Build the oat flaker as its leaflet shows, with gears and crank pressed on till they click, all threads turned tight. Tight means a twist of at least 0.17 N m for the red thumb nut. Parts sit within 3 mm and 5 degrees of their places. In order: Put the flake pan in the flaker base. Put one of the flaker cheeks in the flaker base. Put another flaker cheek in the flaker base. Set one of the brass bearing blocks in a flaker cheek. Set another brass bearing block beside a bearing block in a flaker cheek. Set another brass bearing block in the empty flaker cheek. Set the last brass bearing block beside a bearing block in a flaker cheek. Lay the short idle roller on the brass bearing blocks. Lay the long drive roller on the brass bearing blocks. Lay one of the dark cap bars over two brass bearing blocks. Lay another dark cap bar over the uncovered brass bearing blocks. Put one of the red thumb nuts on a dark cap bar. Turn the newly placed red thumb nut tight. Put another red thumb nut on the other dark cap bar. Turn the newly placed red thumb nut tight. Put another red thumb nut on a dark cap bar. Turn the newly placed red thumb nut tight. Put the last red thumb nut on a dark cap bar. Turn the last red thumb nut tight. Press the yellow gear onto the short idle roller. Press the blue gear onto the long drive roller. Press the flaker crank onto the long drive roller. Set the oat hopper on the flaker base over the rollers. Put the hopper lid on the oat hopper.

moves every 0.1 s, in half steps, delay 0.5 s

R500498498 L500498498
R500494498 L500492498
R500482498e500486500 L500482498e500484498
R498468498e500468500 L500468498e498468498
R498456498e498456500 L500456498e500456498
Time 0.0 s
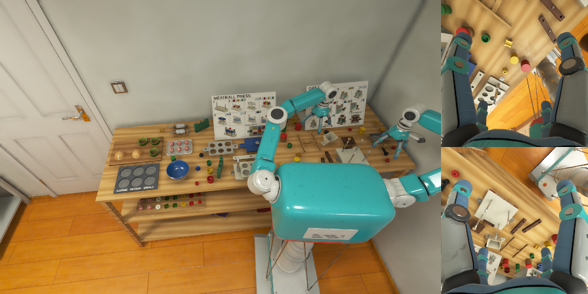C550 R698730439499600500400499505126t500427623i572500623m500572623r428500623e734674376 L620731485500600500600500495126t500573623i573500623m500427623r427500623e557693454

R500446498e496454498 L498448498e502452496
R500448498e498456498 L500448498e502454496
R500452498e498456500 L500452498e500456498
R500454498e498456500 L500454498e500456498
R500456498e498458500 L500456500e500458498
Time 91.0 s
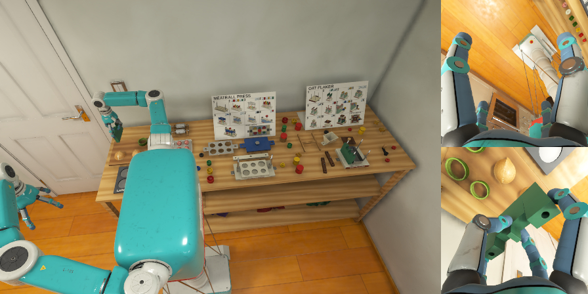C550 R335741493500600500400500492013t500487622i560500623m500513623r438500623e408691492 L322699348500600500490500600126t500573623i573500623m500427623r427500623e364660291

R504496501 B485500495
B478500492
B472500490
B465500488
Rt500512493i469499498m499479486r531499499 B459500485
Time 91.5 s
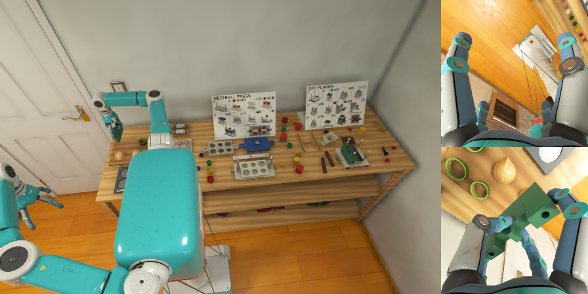C550 R336741493500600500400500492013t500487622i560500623m500513623r438500623e409691493 L323699348501600500490500600126t500573623i573500623m500427623r427500623e364660291

B453499483
B448499481
L504496500 B443499476
R504496500 B439500473
B436500470
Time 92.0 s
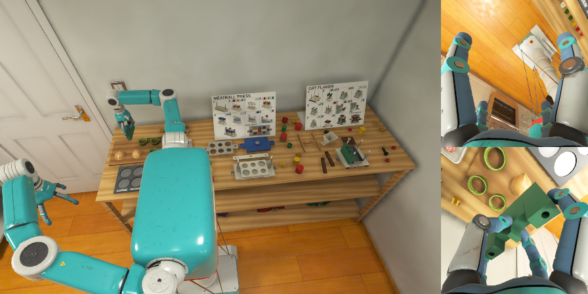C550 R356741497500600500400500495013t500487622i560500623m500513623r438500623e426691494 L338699352501600500493500600126t500573623i573500623m500427623r427500623e376660294

B433500469
R504496500 B430500466
B429500464
B428500462
Rt500512494i469499498m499479487r531499499 B428501460
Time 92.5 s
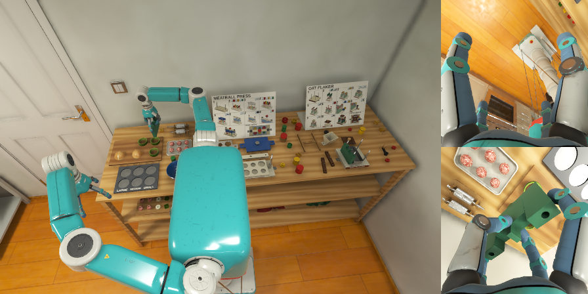C550 R395741503500600500400500500013t500487622i560500622m500513623r438500623e463691496 L369699359501600500498500600126t500573623i573500623m500427623r427500623e403660299

Ri469499498m499479487r531499499 B429501459
Ri469499498m499479487r531499499 L503498501 B430501460
Ri469499498m499479487r531499499 B432501460
Ri469499498m499479487r531499499 B435501462
Rt500512494i469499498m499479487r531499499 B438501463
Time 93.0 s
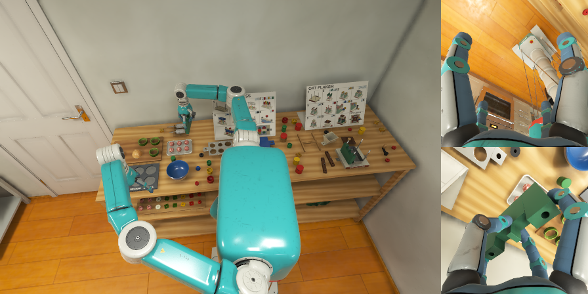C550 R445741507500600500400500507013t500487622i560500622m500513623r438500623e511691496 L409699366500600500505500600126t500573623i573500623m500427623r427500623e438660303

Ri469499498m499479487r531498499 B442501463
Ri469498498m499479487r531498499 B447501465
Ri469498498m499480487r531498499 B451501467
Ri470498498m499480487r530498499 B456501469
Ri470498498m499480487r530498499 B463501471
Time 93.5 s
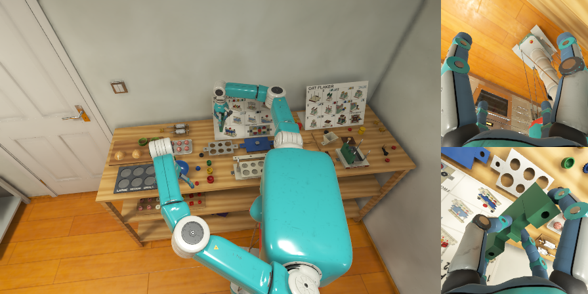C550 R495741509500600500401500515013t500487622i560500622m500512623r438500623e561691492 L448699371500600499513500599126t500573623i573500623m500427623r427500623e472660306

Ri470498498m499480487r531498499 B469500473
Ri470498499m499480488r531498500 B475500476
Ri470498499m499480488r531498500 L499498498 B482500477
Ri470498499m499480488r531498500 B490500481
R497498500i470498499m499480488r531498500 L499498498
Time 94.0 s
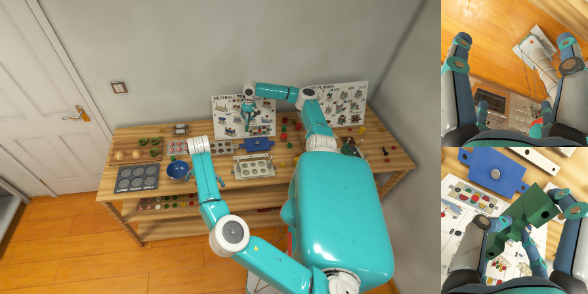C550 R532741508500600500402500521013t500487622i560500622m500513623r438500623e599691486 L477699372500600500520500598126t500573623i573500623m500427623r427500623e498660306

Ri470498499m499480488r531498500 B500499489
Rt500511495i470498499m499480488r531498500 B501498485
Ri470498499m499480488r531498500 B502498479
R510494499i470498499m499480488r531498500 L510494499 B504497473
Ri470498499m499480488r531498500 B505496467
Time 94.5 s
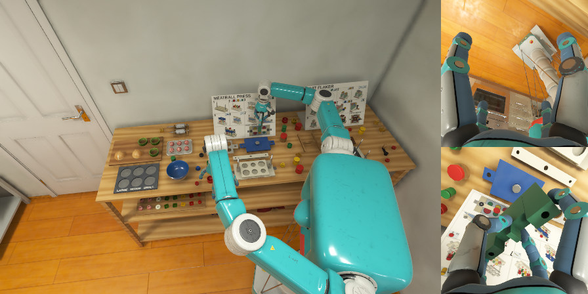C550 R550740507500600500403500526013t500487622i560500622m500513623r438500623e617691482 L489699375500600500524500597126t500573623i573500623m500427623r427500623e508660307

Ri470498499m499480488r530498500 B505495460
Ri470498499m499480488r530498500 L499500501 B506494452
R504498498i470498499m499480488r531498500 B508493447
Ri470498499m499480488r531498500 B509490445
Ri470498499m499480488r531498500 L499498502 B509488442
